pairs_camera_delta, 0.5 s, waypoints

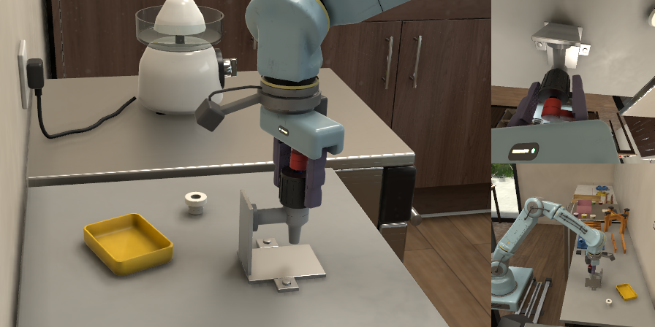R 45 16 934, -3 92 40, -52 -36 77, 50. Camera 495, 3 -91 -41

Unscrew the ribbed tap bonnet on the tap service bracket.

position x=+18 y=+1 z=-1 rotation rx=-1.5 ry=+42.4 rz=+18.4 grip=-42
